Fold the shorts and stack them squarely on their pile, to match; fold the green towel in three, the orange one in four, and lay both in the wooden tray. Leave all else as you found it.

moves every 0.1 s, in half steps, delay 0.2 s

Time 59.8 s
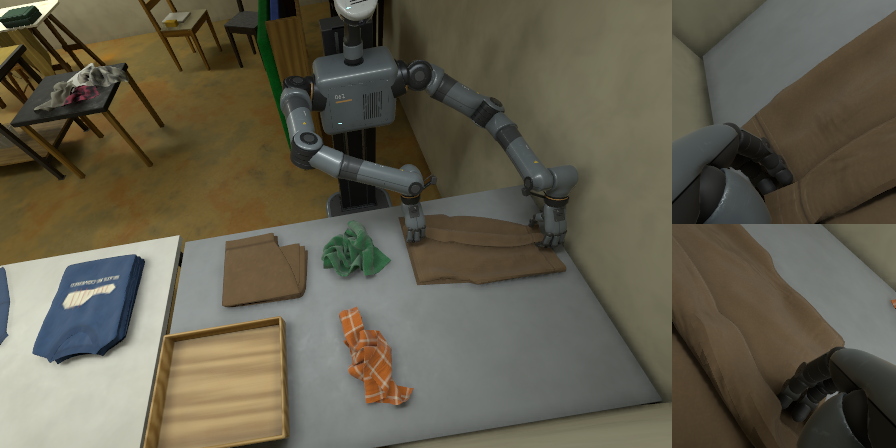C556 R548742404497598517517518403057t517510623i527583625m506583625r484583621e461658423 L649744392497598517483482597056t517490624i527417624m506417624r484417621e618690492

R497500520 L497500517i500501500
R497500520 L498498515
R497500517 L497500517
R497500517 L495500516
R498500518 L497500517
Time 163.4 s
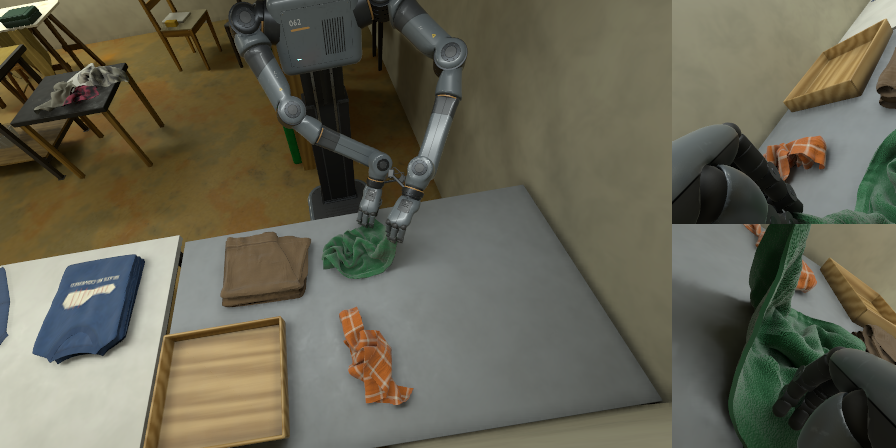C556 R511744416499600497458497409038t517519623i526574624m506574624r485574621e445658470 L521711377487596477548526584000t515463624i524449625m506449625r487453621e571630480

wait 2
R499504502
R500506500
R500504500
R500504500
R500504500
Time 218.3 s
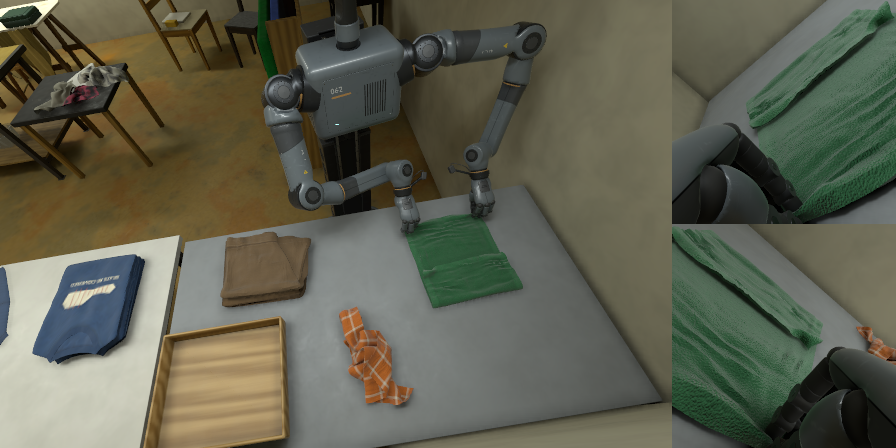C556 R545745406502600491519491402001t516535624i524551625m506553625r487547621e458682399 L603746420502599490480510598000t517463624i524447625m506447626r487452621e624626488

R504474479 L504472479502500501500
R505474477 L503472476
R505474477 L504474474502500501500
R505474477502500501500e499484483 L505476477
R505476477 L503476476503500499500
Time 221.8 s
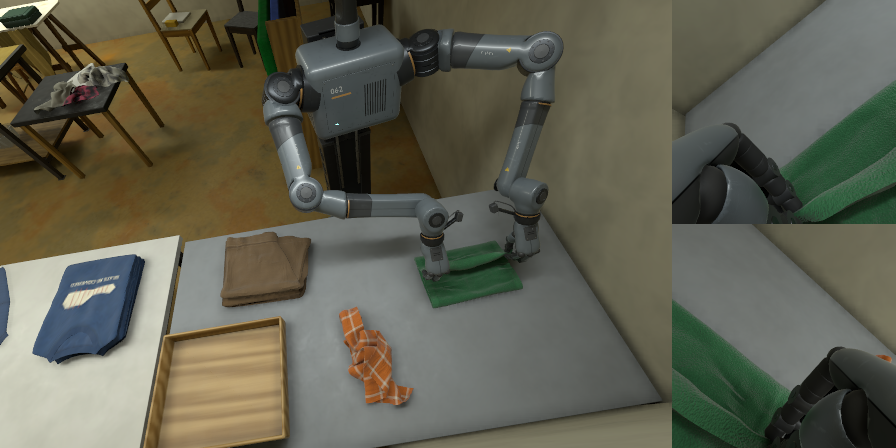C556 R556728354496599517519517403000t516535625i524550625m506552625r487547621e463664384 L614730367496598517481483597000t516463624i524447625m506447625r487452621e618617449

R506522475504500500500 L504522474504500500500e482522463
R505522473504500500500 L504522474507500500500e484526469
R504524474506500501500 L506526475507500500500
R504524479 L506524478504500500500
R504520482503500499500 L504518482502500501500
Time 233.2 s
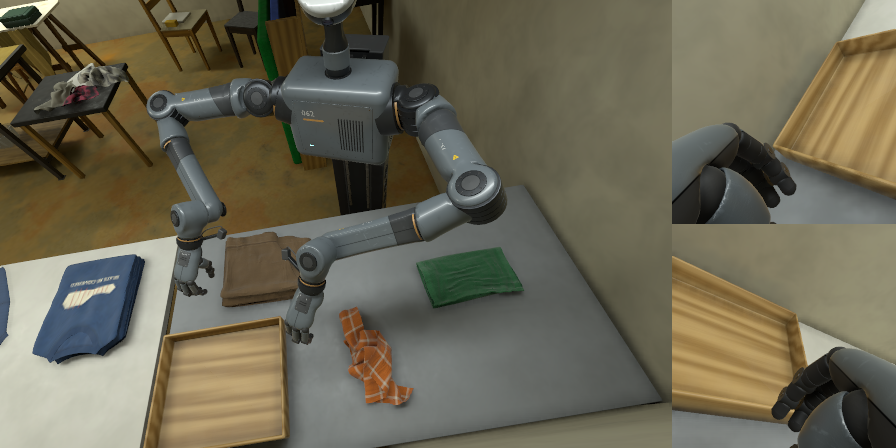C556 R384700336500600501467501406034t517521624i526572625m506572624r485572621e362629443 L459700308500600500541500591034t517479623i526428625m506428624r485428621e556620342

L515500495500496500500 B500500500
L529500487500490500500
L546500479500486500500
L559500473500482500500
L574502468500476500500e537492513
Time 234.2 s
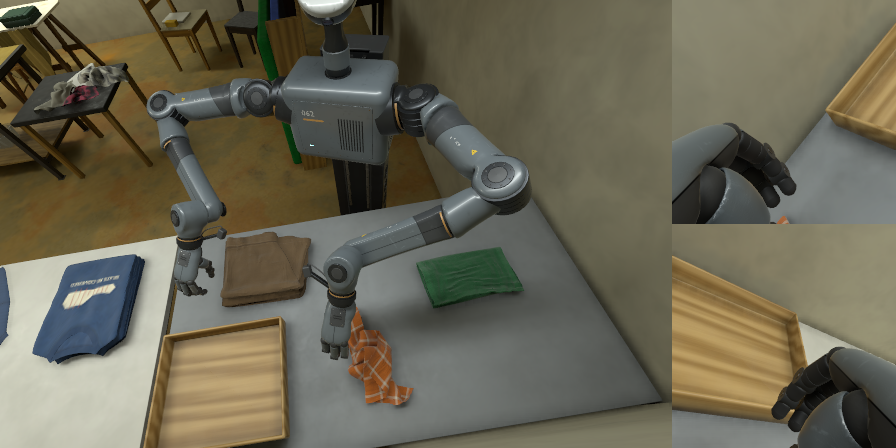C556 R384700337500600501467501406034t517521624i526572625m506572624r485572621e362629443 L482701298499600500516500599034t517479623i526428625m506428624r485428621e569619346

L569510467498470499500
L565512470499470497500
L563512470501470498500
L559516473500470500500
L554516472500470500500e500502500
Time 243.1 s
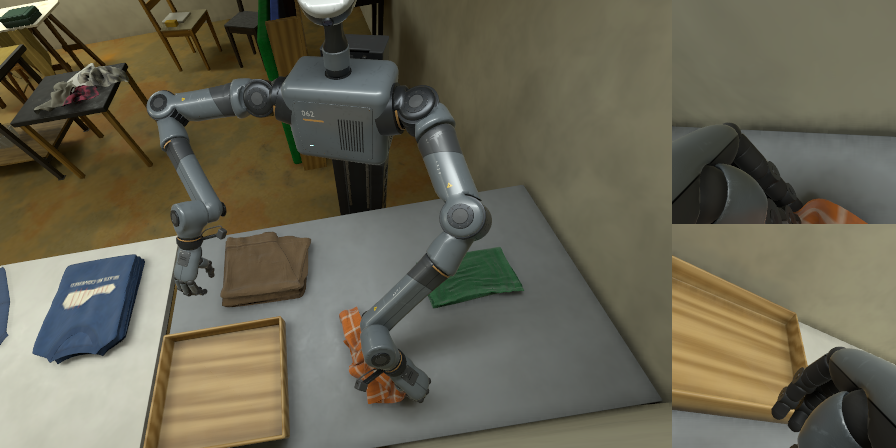C556 R384700337500600501467501406034t517521624i526572625m506572624r485572621e362629443 L525737272500600500416500555000t516458624i524448625m506449625r487452621e558643345

L524452522496522495500e556456516
L526454523497520498500
L528456524498520496500
L527460526498522496500
L526460527496522495500
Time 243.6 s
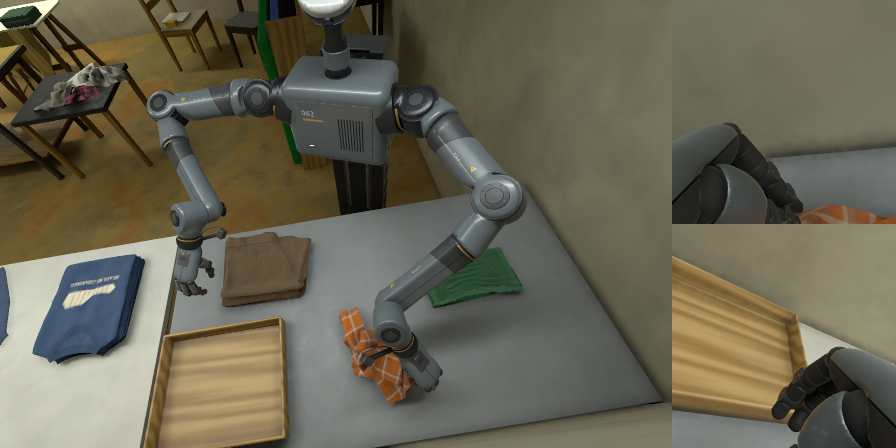C556 R384700337500600501467501406034t517521624i526572625m506572624r485572621e362629443 L530725277504600496428505569000t516458624i524448625m506448625r487452621e573631348

L523464531496524495500
L524468533495526497500
L524470538495526497500
L522472541495526497500
L518476539495522497500
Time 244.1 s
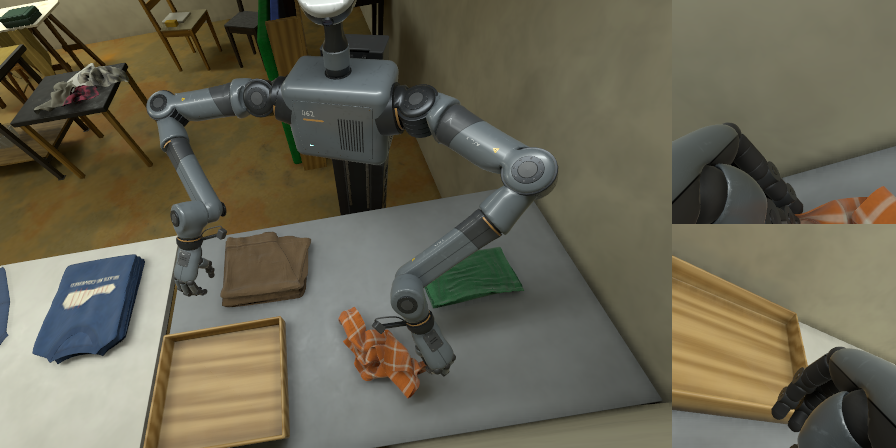C556 R384700337500600501467501406034t517521624i526572625m506572624r485572621e362629443 L538713285506599490447511584000t515458624i524448625m506448625r487452621e587623357

L516482535495518497500
L512488526497514498500
L508492517498510499500e514486520
L504496509e503486507
L501500503500502500500e501496503
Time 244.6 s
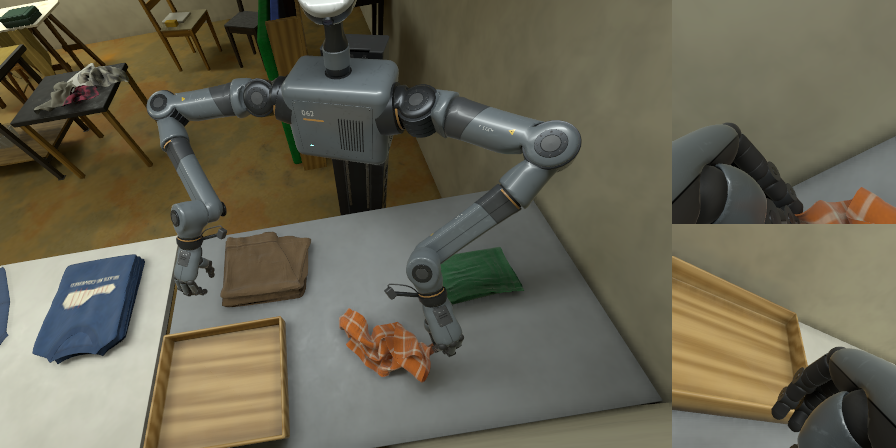C556 R385700337500600501467501406034t517521624i526572625m506572624r485572621e362629443 L543707295506599484464517592000t515458624i524449625m506448625r487452621e597617368

hold
hold
hold
hold
hold
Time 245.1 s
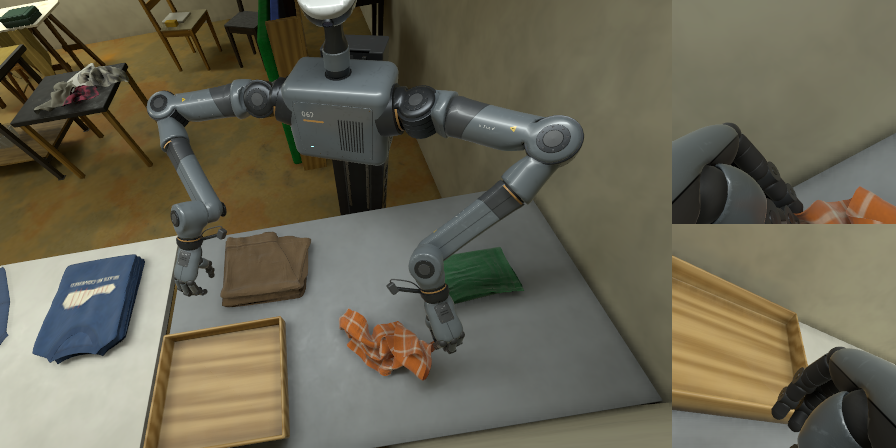C556 R384700337500600501467501406034t517521624i526572625m506572624r485572621e362629443 L543707296506599484466517593000t515458624i524449625m506448625r487452621e598616369

L498500499
R501500498 L498500496 B499500502
R504500498 L496498495 B499500504
R506500494500498500500 L496498495500502500500 B498500506
R509500494 L493500493 B498500509
R509500494500498500500 L489500491500502500500 B497500511
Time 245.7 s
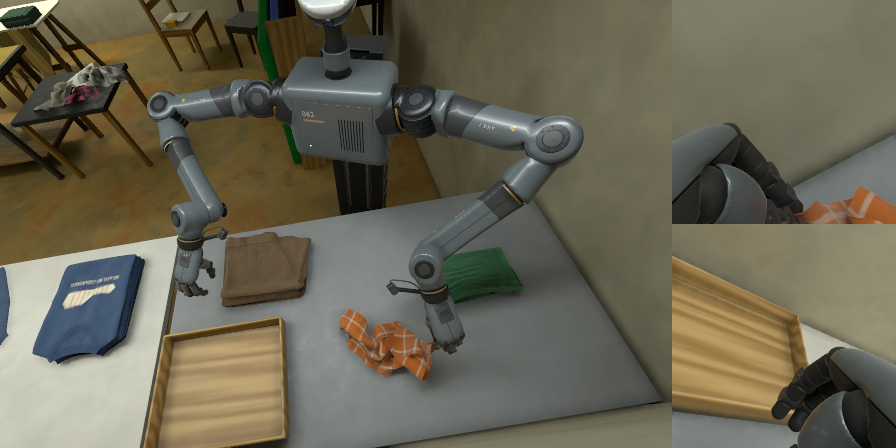C556 R386700336500600501467501405034t517521624i526572625m506572624r485572621e362630442 L543707296506599484466517592000t515458624i524449625m506448625r487452621e598616369

R509498494 L484500488500504500500 B497500512
R506498494500498500500 L478500486500504500500 B496500513
R505500496 L472498485500504500500 B495500514
R505500496 L469498481500506500500 B495500516
R507498497500498500500 L468500480500506500500 B495500517
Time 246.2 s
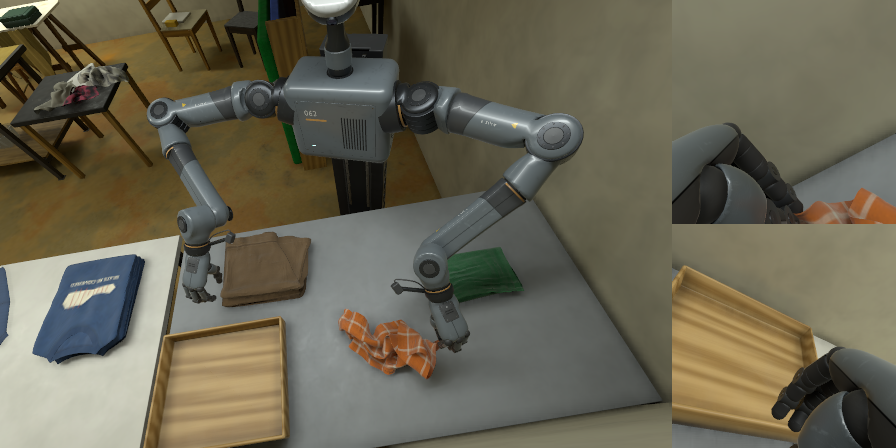C556 R393700331500600501473501404034t517521624i526572625m506572624r485572621e363631437 L546707296506599484465517592000t515458624i524449625m506448625r487452621e599617372

R508500495 L466500479500506500500 B494500519
R506500494 L462500477500506500500 B494500520
R505500496 L459500475499508502500 B494500522
R504500498500498500500 L456500473499508502500 B493500522
R504500498 L454498472500508500500e472502469 B493500523
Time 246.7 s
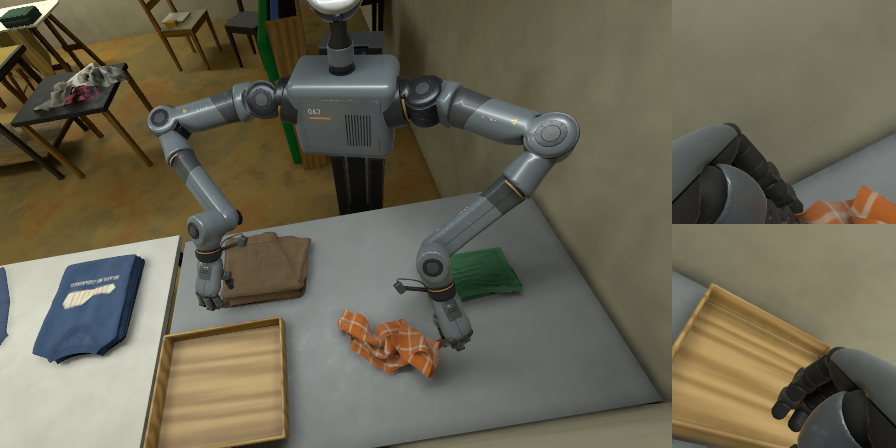C556 R404700326500600501481501402034t517521624i526572625m506572624r485572621e365632429 L548707297507599485463517592000t515458624i524449625m506448625r487452621e600619376

L451498473500508500500 B493500523
R503500499 L448498470500510500500 B493500524
L449500469500510500500 B492500524
L449498469498510499500 B492500524
L446500469498510499500 B493500524
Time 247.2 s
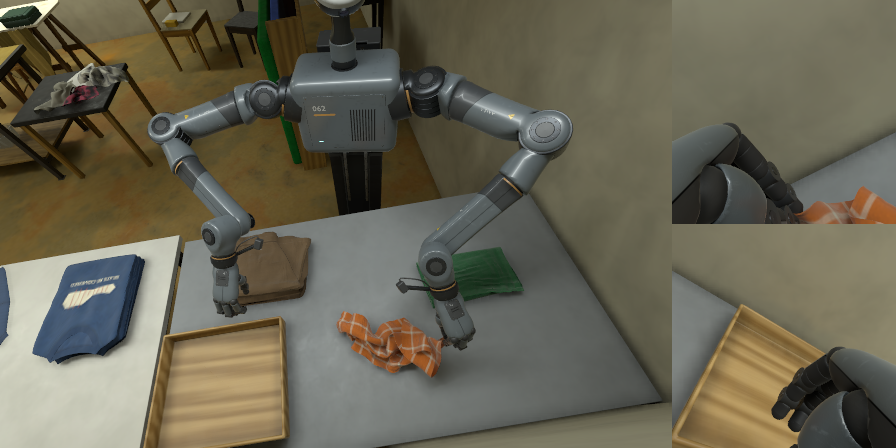C556 R417700322500600501491501400034t517521624i526572625m506572624r485572621e369633421 L549707298507599485463516591000t515458624i524449625m506448625r487452621e600622380

L446498469499510502500 B493500524
L447500468499508502500e465506469 B493500523
L447500468500508500500e462506467 B493500523
L448500470500510500500e464504471 B493500522
R497500501 L449498471500510500500e466504475 B493500522
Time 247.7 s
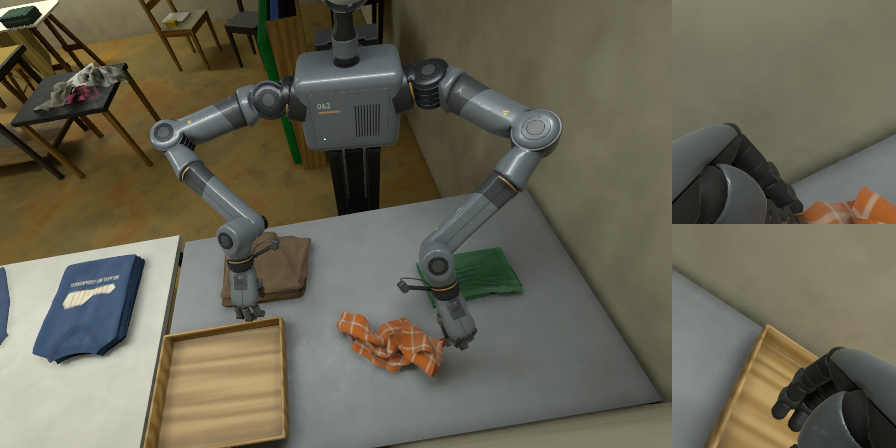C556 R430700320500600501500501400034t517521624i526572625m506572624r485572621e373633414 L550707297507599484462517591000t515458624i524449625m506448625r487452621e598625385

R496500502 L450498474500510500500 B494500521
R496500502 L450498474499508502500 B494500519
R496500502 L453500474500508500500 B494500518
R493500503500502500500 L456500476500508500500 B495500517
R493500503 L459498479498508499500 B495500516
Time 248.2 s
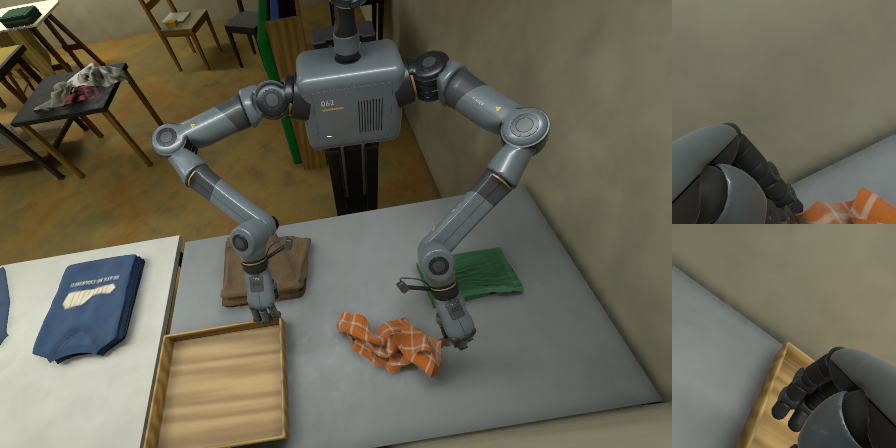C556 R440700319500600501508501400034t517521624i526572625m506572624r485572621e376632408 L549707297506599485463517591000t515458624i524449625m506448625r487452621e595627389

R495500501 L463500480497506501500 B496500514
R493498503500502500500 L465500481499506502500 B496500512
R492498502 L467500485500506500500e476498485 B497500510
R491500504 L471498487500506500500 B497500508
R491500504 L474498489500504500500 B498500506
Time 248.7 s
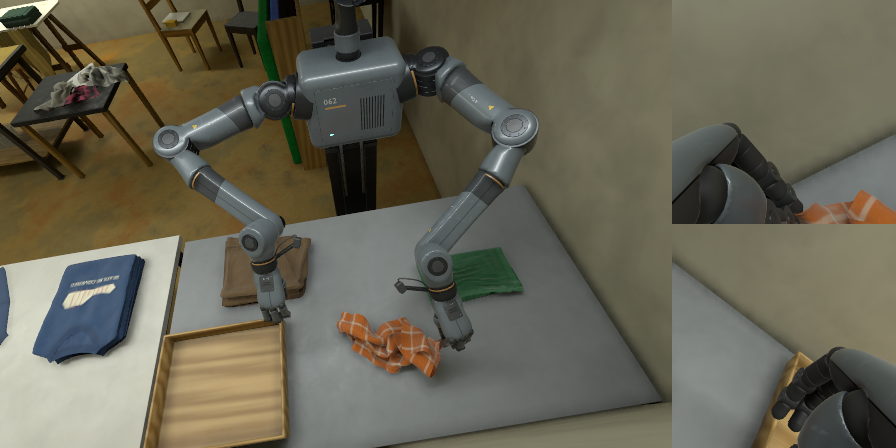C556 R446700319500600501511501401034t517521624i526572625m506572624r485572621e379631405 L547707297506599484464517592000t515458624i524449625m506448625r487452621e591630393

R493500503500502500500 L480500490500504500500 B498500505
R493500503 L484500492
R492500502500502500500 L490500496
R492500502 L489500498500502500500
R493500503500502500500 L492500498
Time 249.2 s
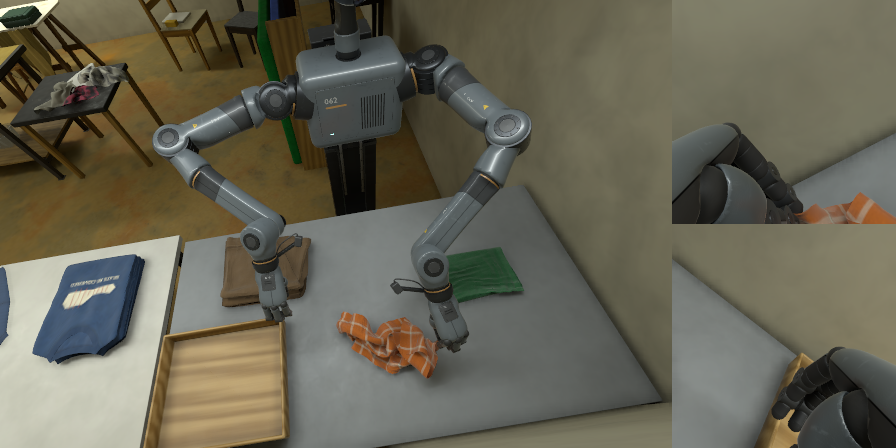C556 R447700320500600501512501401034t517521624i526572625m506572624r485572621e379630405 L545707296506599484465517592000t515458624i524449625m506448625r487452621e588630393

R496500502 L494500499
hold
R500498500
hold
hold
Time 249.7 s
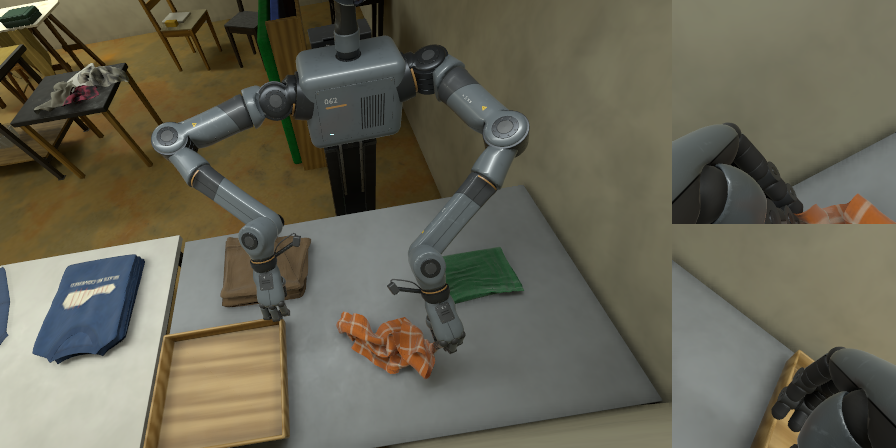C556 R445700320500600501511501401034t517521624i526572625m506572624r485572621e379629406 L543707296506599484466517593000t515458624i524449625m506448625r487452621e587630392

hold
R500496500 L500494500
R500484500e500484500 L500482500e500484500
R500466500e500466500 L500468500e498466499
R499454502e500456500 L499454502e500456500
R501446503e499452502 L499446502e502452501
R500448500e500452500 L502448501e502452501
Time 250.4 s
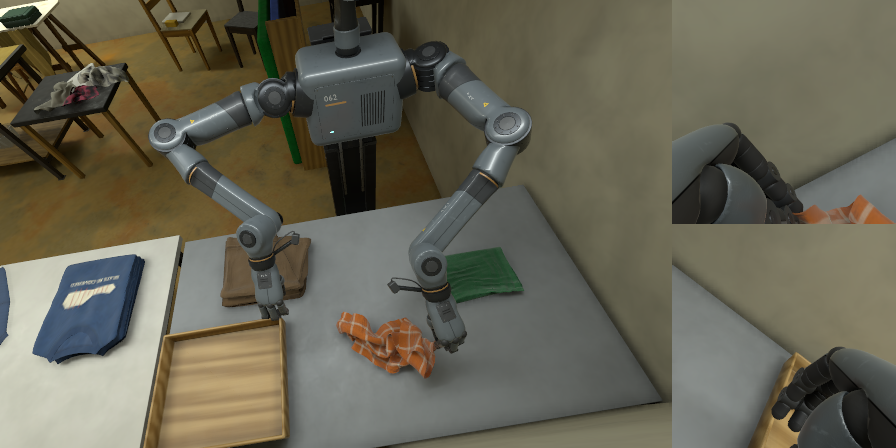C556 R445696320500600501511501401034t517521624i526572625m506572624r485572621e379625406 L543703295506599484466517593000t515458624i524449625m506448625r487452621e587626392

R500452500e500452500 L500452500e502454501
R500462500e500460500 L500462500e500460500
R500462500e500462500 L500462500e500462500
R500462500e500462500 L499462502e500462500
R499464502e500462500 L499462502e498462499
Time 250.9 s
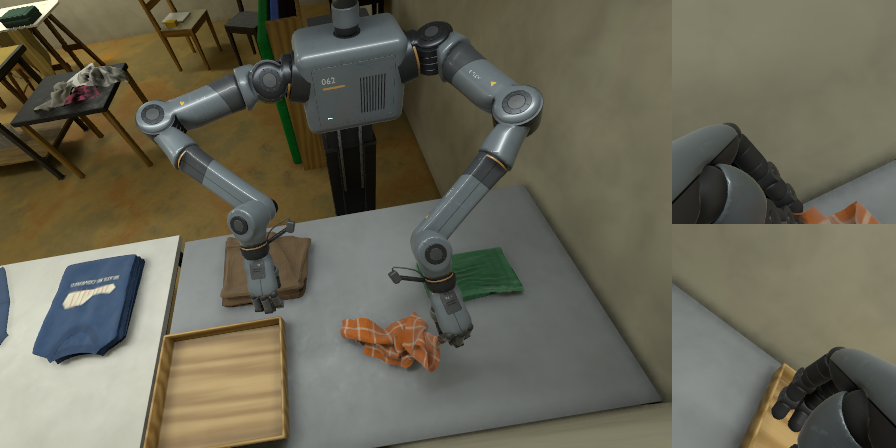C556 R445684320500600501511501401034t517521624i526572625m506572624r485572621e379613406 L543691296506599484466517593000t515458624i524449625m506448625r487452621e587614393

R501474503e501468498 L500472500e497464501
R500486500 L500486500
hold
hold
hold
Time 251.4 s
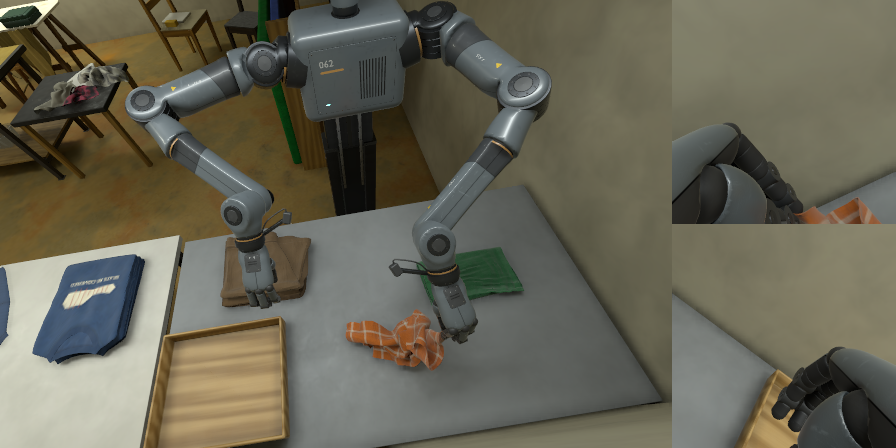C556 R445675320500600501511501401034t517521624i526572625m506572624r485572621e379604406 L543682296506599484466517593000t515458624i524449625m506448625r487452621e587605392

hold
hold
hold
hold
hold
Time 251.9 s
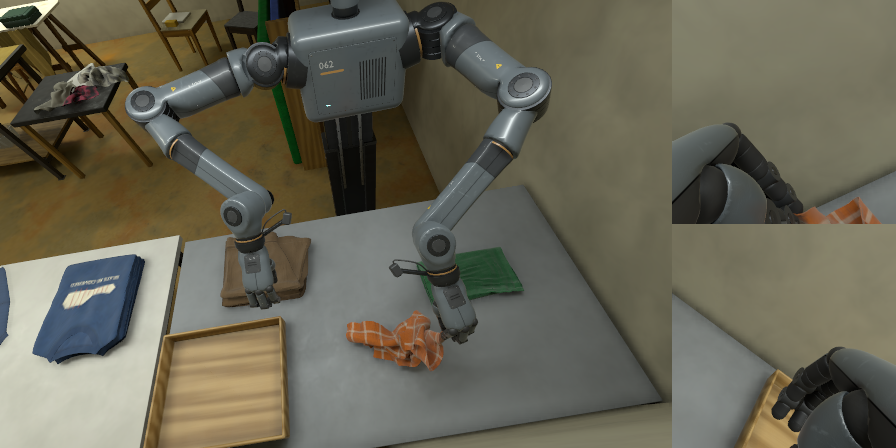C556 R445675320500600501511501401034t517521624i526572625m506572624r485572621e379604406 L543682296506599484466517593000t515458624i524449625m506448625r487452621e587605392

L495492501498500499500
L490482505494502499500
L482472510490504496500
L477466511489504495500
L469456512486504496500
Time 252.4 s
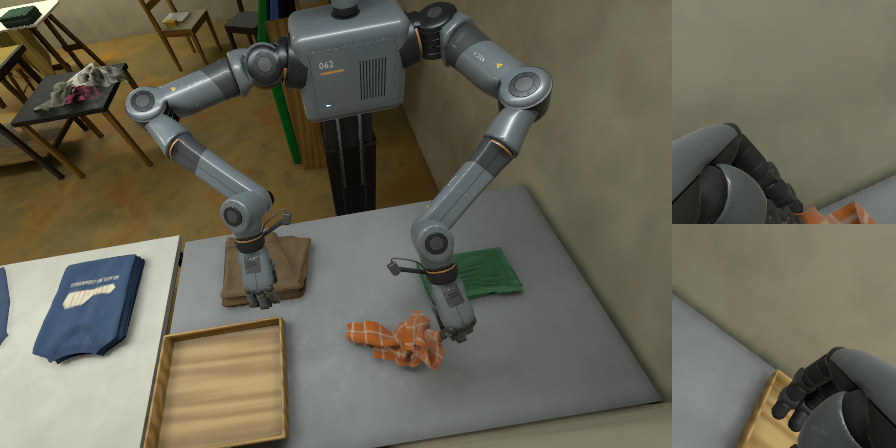C556 R445675320500600501511501401034t517521624i526572625m506572624r485572621e379604406 L542680296506598482467519592000t515458624i524449625m506448625r487452621e587605393

L467448515483504494500
L466444517481504493500e503480499
L466444517483506494500e503478502
L471442517483506494500e504476500
L473444517483504494500e504478500
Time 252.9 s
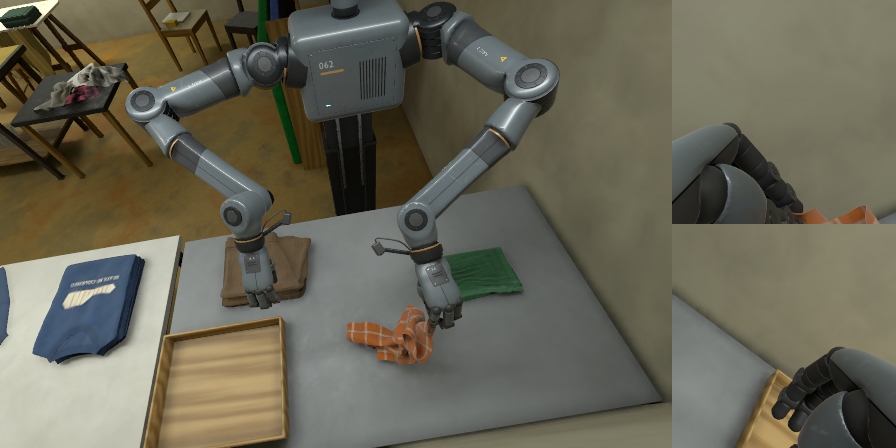C556 R445675320500600501511501401034t517521624i526572625m506572624r485572621e379604406 L535669299510595469471532590000t515458624i524449625m506448625r487452621e589601393

L476444516482504496500e503482502
L476442516482506496500e507480504
L478440517483506494500
L480442518483504494500
L480442518483502497500
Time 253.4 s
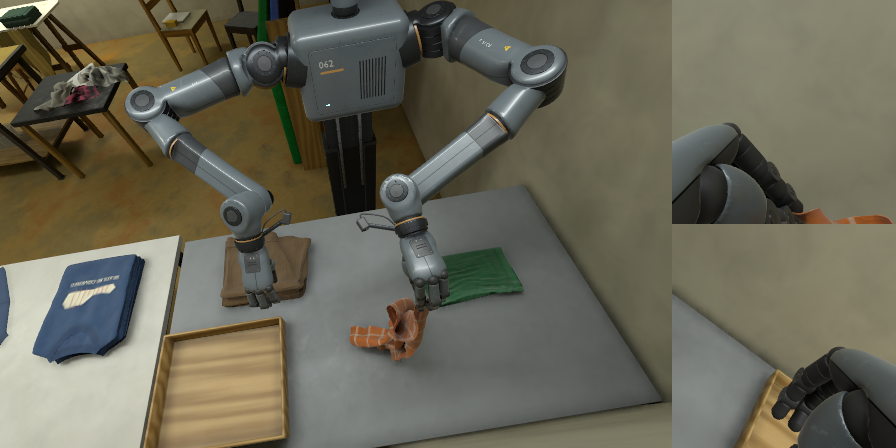C556 R445675320500600501511501401034t517521624i526572625m506572624r485572621e379604406 L527652303512587451478550584000t515458624i524449625m506448625r487452621e590595394

L480440518483504497500e501478503
L481438516482504496500e501474503
L482440517482504496500e502478504
L484438518483504497500e504482505
L487440518484504495500e500480504
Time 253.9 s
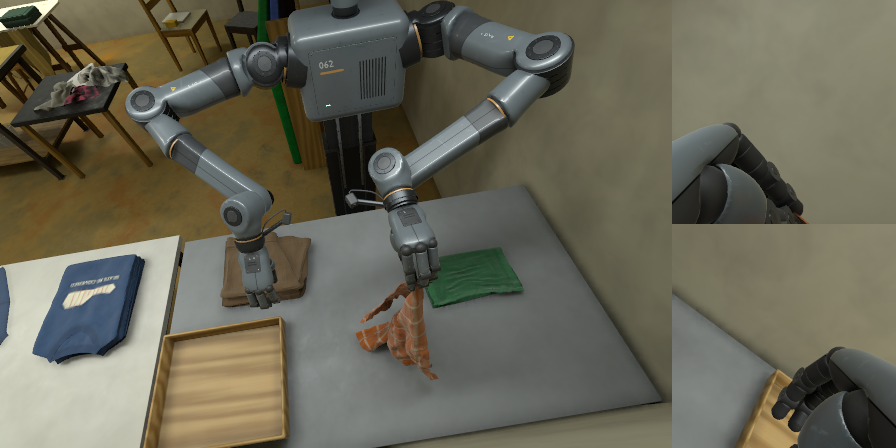C556 R445675320500600501511501401034t517521624i526572625m506572624r485572621e379604406 L521635308513577437483564575000t515458624i524449625m506448625r487452621e591590395

L488446516486504496500e500480504
L492456514488502497500
L495466509489502498500
L497478505494502499500
L498488503
